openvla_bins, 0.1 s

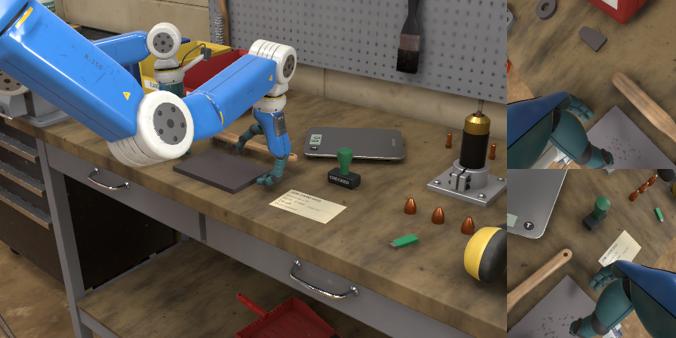R 0 -16 1205, -53 50 69, 57 81 -15, 69, tips 15 4 124, 21 88 125, 4 88 126. L -132 -62 1311, 51 85 -13, 53 -43 -73, 69, tips 16 -5 125, 21 -89 125, 4 -89 125. Base. Camera 550, -3 -90 -43

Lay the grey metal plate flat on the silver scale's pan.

128 128 128 128 128 128 187 128 128 128 128 128 128 128 128 128 128 128 128 128 128 128 186 128 128 128 128 128 128 128 128 128 128 128 128
